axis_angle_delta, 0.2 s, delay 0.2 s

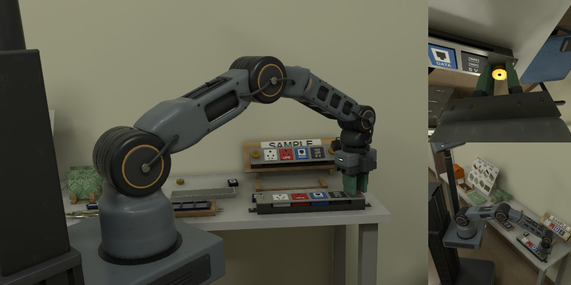R 655 -112 52, 0 0 -100, 95 -32 0, 25. Base. Camera -324 -649 458, 65 72 -24, 73 -68 -6

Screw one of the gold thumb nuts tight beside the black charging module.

position: 0.1 0.0 0.0; rotation: 0.00 0.00 -1.00 55.2; gripper: 0.0
base: 0.0 0.0 0.0
